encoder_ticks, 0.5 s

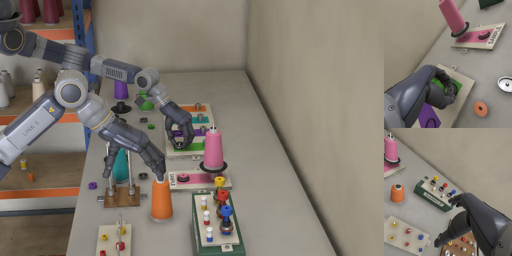R joints 74 65 -52 100 61 -92 7, 478 -405 1087, 0 0 -100, 100 -1 0, 96, tips 15 -12 123, 21 106 124, 4 106 125, -13 107 122, -28 104 102. L joints 45 63 -90 72 66 -43 -3, 609 180 869, 4 -2 -100, -86 51 -4, 23, tips 15 -27 124, 24 -65 125, 6 -65 125, -10 -42 56, -22 -42 51. Torso joints 620. Base. Camera 530 -1515 1693, 6 91 -41, 100 -8 -1
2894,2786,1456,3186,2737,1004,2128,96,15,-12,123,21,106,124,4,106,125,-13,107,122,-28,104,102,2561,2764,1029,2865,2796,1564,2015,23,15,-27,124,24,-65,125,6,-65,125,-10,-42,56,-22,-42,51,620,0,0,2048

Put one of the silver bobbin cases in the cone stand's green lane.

2894,2786,1456,3186,2737,1004,2128,96,15,-12,123,21,106,124,4,106,125,-13,107,122,-28,104,102,2569,2778,1038,2903,2776,1536,2058,33,15,-21,124,24,-72,125,6,-71,125,-10,-41,58,-22,-42,52,620,0,0,2048
